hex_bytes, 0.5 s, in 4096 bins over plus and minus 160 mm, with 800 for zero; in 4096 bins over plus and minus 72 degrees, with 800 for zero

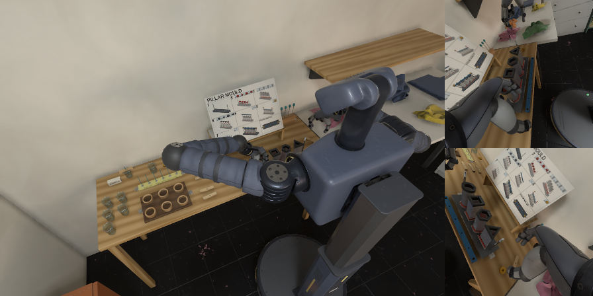R 434 881 943, 0 100 1, -78 0 62, 57, tips 15 11 124, 24 83 125, 6 83 125, -10 40 66, -21 39 60. L 112 920 741, 14 96 -24, -61 -11 -79, 64, tips 15 -7 124, 23 -86 125, 6 -86 125, -10 -40 66, -21 -40 59. Base. Camera 1097, -6 72 69, 100 8 0

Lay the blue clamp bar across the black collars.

7FD80380080080080068B8008008008008008008008008008008008008008008006AE7F1C837FE81B8005508008008008008008008008008008008008007FA80E80A800800800
